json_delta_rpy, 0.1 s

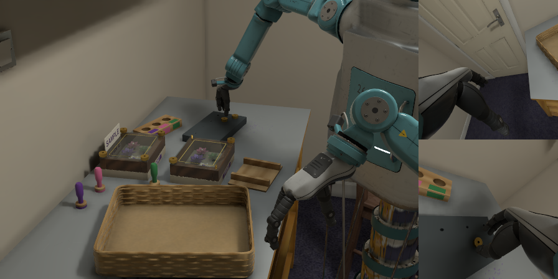R 120 -761 854, 0 -1 -100, -17 -99 1, 36, tips 15 21 125, 24 72 126, 6 72 125. L 478 233 1056, 0 0 -100, -100 0 0, 96, tips 15 12 123, 21 -106 124, 4 -106 125. Base. Camera 917 809 1547, -39 -82 -42, -90 43 -1

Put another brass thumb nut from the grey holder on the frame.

{"right": {"position": {"x": 0.0, "y": 1.4, "z": -6.0}, "rotation": {"roll": 0.4, "pitch": -0.3, "yaw": -0.5}}}
